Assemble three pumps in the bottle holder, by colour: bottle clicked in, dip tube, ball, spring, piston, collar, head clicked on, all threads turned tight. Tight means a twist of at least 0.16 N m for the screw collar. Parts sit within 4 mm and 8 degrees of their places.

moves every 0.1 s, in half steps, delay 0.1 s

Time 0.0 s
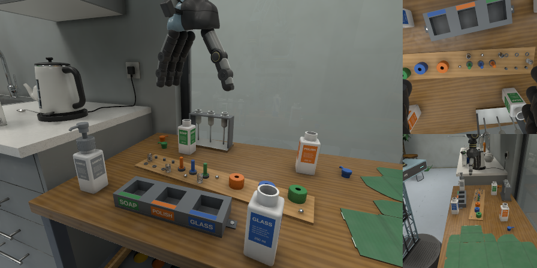C519 R497510379500600500419500558152t500408676i530590678m500590678r470590678e496356301

hold
B500500497
B500500490
B500500480
R504500498 B500500470
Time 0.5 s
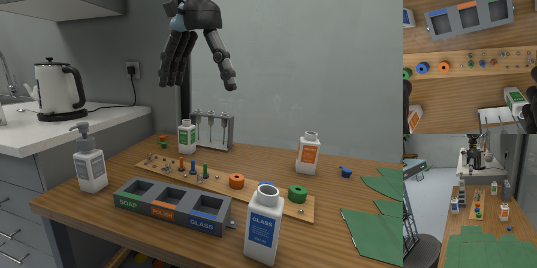C519 R499510379500600500420501559152t500408676i530590678m500590678r470590678e496356301

B500500461
B500500452
B500500443
R503500501 B500500436
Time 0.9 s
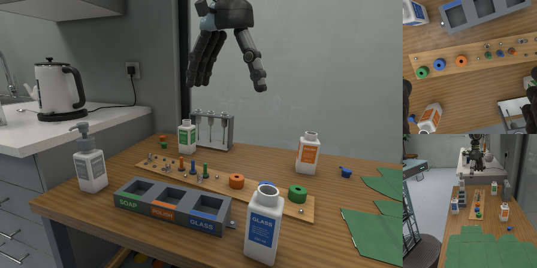C519 R518510376500600499427501569152t500408676i530590678m500590678r470590678e505356299

B500500431
B500500427
B500500423
R502498499 B500500421
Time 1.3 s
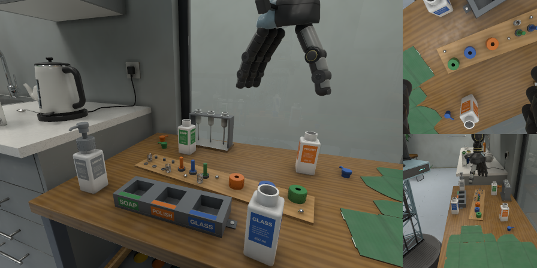C519 R549510365500600499442501582152t500408676i530590678m500590678r470590678e520356293

B500500420
B500500420
R498500499 B500500422
B500500426
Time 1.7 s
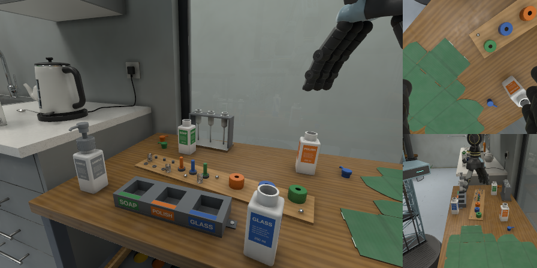C519 R584510343500600499465500594152t500408676i530590678m500590678r470590678e539356279

B500500431
B500500437
B500500444
B500500452
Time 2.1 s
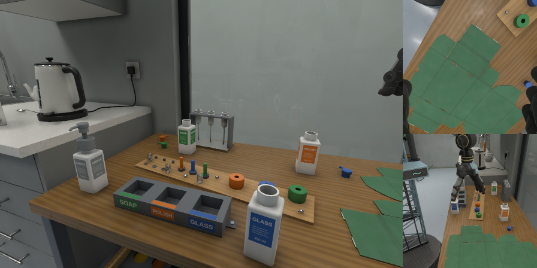C519 R603510324500600500481500598152t500408676i530590678m500590678r470590678e546356270

R497500501 B500500460
B500500469
B500500479
R499500502 B500500490
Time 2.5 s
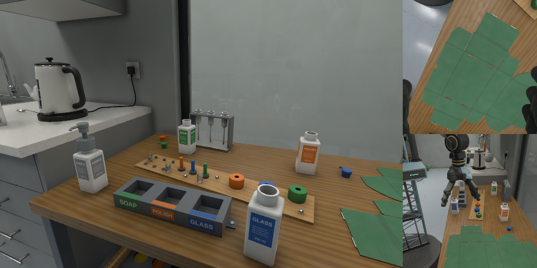C519 R613510311500600500492500600152t500408676i530590678m500590678r470590678e552356262

B496500498
B486500501
B473500500
B460500500
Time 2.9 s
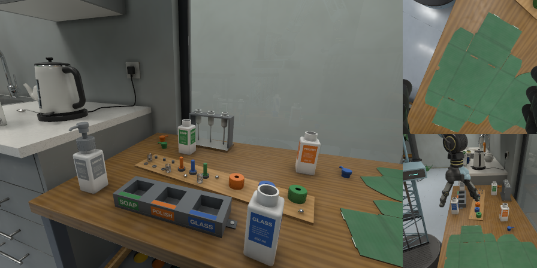C519 R611511310499600499493500600152t500408676i530590678m500590678r470590678e550356261

B449500500
B441500500
B436500500
R498498499 B433500500
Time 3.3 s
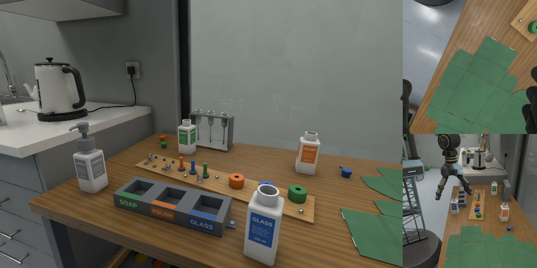C519 R589510308500600499493500600152t500408676i530590678m500590678r470590678e531356260

B433500500
B436500500
B442500500
B451500499
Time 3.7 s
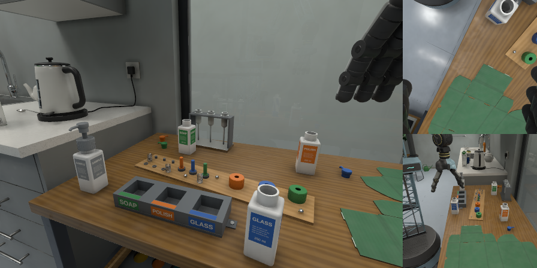C519 R562510306500600500493500600152t500408676i530590678m500590678r470590678e503356258

B462500499
B474500500
B487500501
B498500503
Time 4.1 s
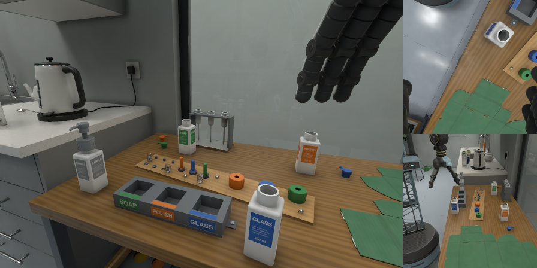C519 R547510305500600500493500600152t500408676i530590678m500590678r470590678e487356257

B503500509
B505500518
B506500527
R497498503 B508500535
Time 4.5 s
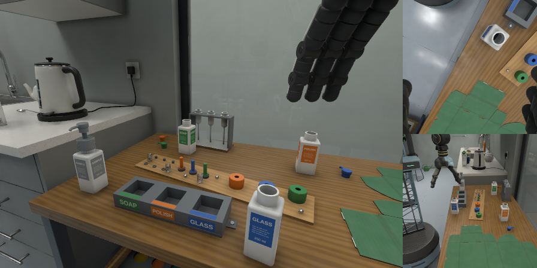C519 R545510311500600500489500599152t500408676i530590678m500590678r470590678e486356260

B510500542
R499500502 B511500549
B513501556
B514501563
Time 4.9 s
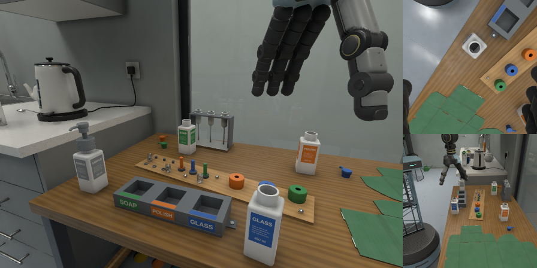C519 R537510326500600500477500597152t500408676i530590678m500590678r470590678e484356267

B516501567
R500500500 B516501571
B517501575
R497500500 B518501579
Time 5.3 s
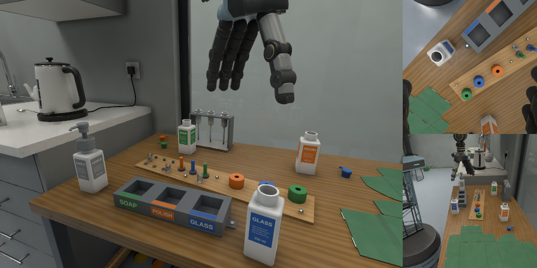C519 R519510349500600499459500591152t500408676i530590678m500590678r470590678e480356280

B519501581
B519502583
B519502583
B519502582
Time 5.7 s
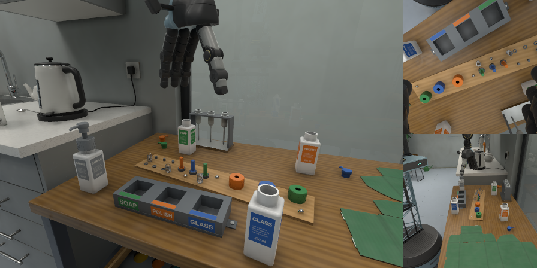C519 R492510371500600499438500579152t500408676i530590678m500590678r470590678e471356294

B518502579
B518501577
B517501574
B516501572
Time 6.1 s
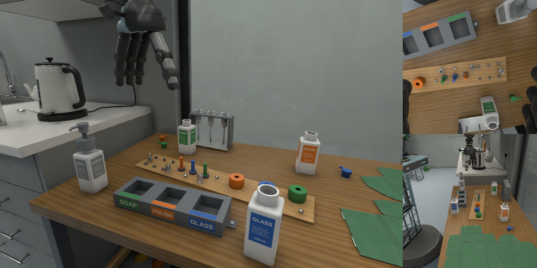C519 R459510387500600499421501561152t500408676i530590678m500590678r470590678e456356309

B515501568
B514501561
R502500499 B513501555
B511501549
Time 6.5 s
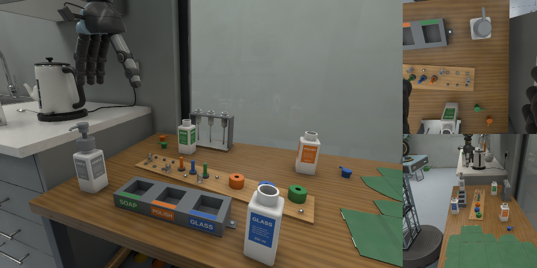C519 R436510393500600499412501547152t500408676i530590678m500590678r470590678e447356314

R502500499 B510501542
B508501533
B506501525
R504498499 B504500517
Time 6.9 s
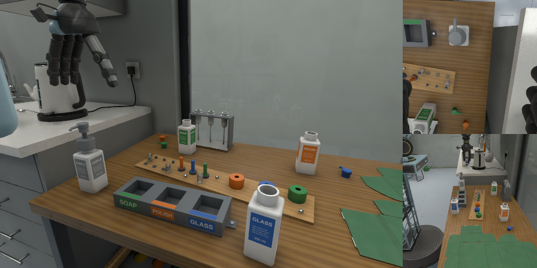C519 R420510395501600499407501537152t500408676i530590678m500590678r470590678e438356318

R504498499 B502500510
hold
hold
hold
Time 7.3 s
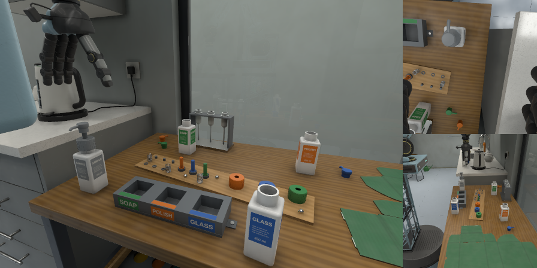C519 R417510395500600500406501534152t500408676i530590678m500590678r470590678e436356319

Rr500501500
Ri500507497r500507497
Ri500517491r500517491
Ri500523487r500522487
Ri500522486r500517490
Ri500516489r500516489
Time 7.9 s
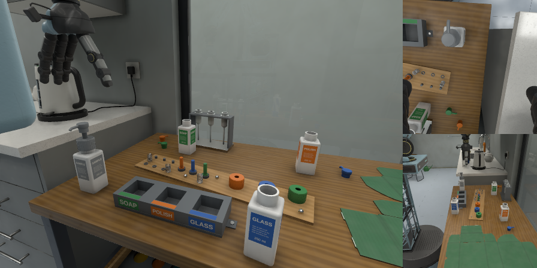C519 R417510395500600500406500534152t500408676i530605671m500590678r470605671e436356319

Ri500511492r500511492
Ri500507494r500509492
hold
R506500497t500502500m500498500
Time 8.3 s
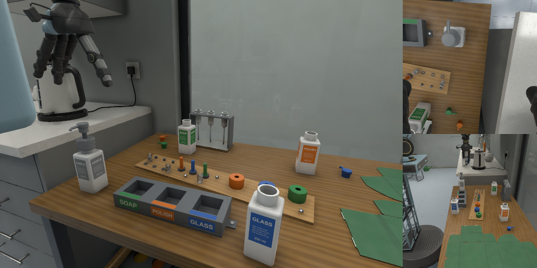C519 R417510395500600500406500534152t500407676i530623658m500590678r470622659e436356319

R522504487t500506500m500495500r500502499
R545508472t500508500m500492500
R573512456t500510500m500490500
R591516445t500510499m500490499
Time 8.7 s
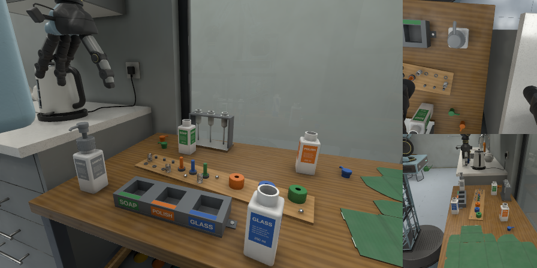C519 R421511392500600499406501534148t500413676i530624657m500584679r470626656e438355318

R603518438t500509499m500490499
R606520433t500507500m500490500
R608520433t500506500m500490500
R608520433t500506500m500489500
